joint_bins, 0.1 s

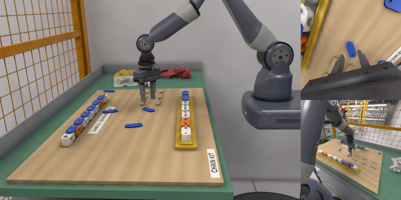R joints -6 46 77 0 57 -132, 566 54 68, 0 0 -100, 66 75 0, 42. Torso joints 505. Base. Camera 398 1256 422, 13 -95 -29, -99 -12 -5

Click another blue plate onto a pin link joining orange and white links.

128 130 128 128 126 128 97 128 128 128 128
